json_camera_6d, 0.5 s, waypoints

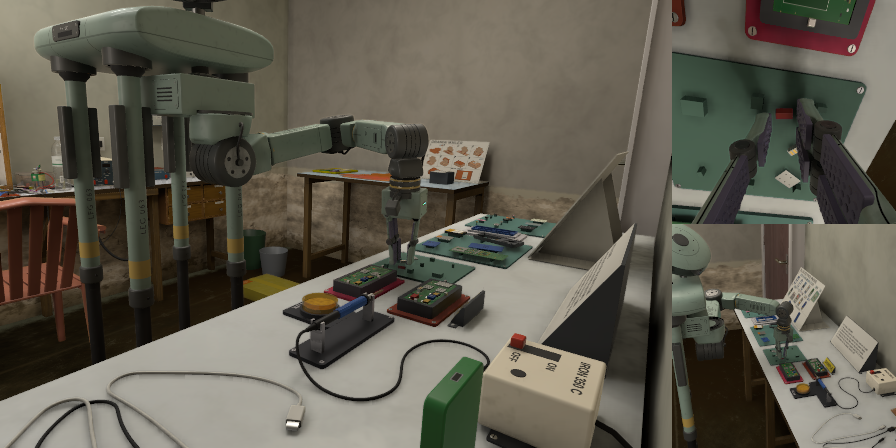R 146 67 947, 2 95 31, -89 -13 44, 22. Base. Camera 289, 3 -98 -21
{"arm": {"position": [0.146, 0.067, 0.947], "rotation": [-0.461, 0.282, -0.841, -0.887, -0.126, 0.444], "gripper": 0.022}, "base": [0.000, 0.000, 0.000]}

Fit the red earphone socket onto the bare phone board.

{"arm": {"position": [0.146, 0.068, 0.947], "rotation": [-0.460, 0.171, -0.871, -0.887, -0.126, 0.443], "gripper": 0.022}, "base": [0.000, 0.000, 0.000]}
